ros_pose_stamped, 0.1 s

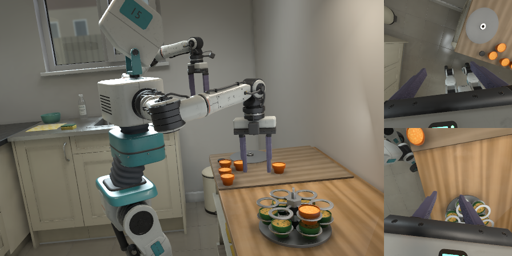R 269 -530 997, 0 -1 -100, 73 -69 1, 64. L 428 104 1166, 0 0 -100, 0 -100 0, 128. Base. Camera -367 -1338 1373, 44 87 -22, 88 -47 -8
right_pose: {position: {x: 0.2690, y: -0.5299, z: 0.9970}, orientation: {x: 0.919, y: 0.395, z: -0.001, w: 0.005}}
right_gripper: {position: 0.0642}
left_pose: {position: {x: 0.4279, y: 0.1036, z: 1.1656}, orientation: {x: -1.000, y: 0.000, z: -0.001, w: 0.000}}
left_gripper: {position: 0.1280}
base: {forward: 0.0000, left: 0.0000, turn_left: 0.000}

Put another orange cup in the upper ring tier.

right_pose: {position: {x: 0.2730, y: -0.4775, z: 0.9828}, orientation: {x: 0.919, y: 0.395, z: 0.001, w: -0.001}}
left_pose: {position: {x: 0.4281, y: 0.1034, z: 1.1658}, orientation: {x: -1.000, y: 0.000, z: -0.001, w: 0.000}}
